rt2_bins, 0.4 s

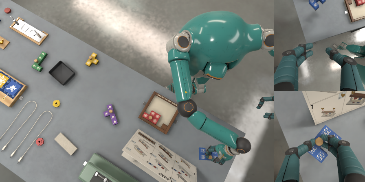R 611 -85 123, 23 -34 -91, -83 -55 -1, 11, tips 0 -17 144, 12 11 146, -12 12 146. L 399 172 280, 22 -35 -91, -83 -55 1, 34, tips 0 26 146, 12 -25 147, -12 -25 147. Base. Camera 526 -491 1283, -27 2 -96, 8 100 0

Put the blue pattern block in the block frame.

0 128 128 128 128 128 128 255 128 128 128 128 128 128 128 128 128 128 128 128 128 128 128 186 128 128 128 128 128 128 128 128 128 116 119 134
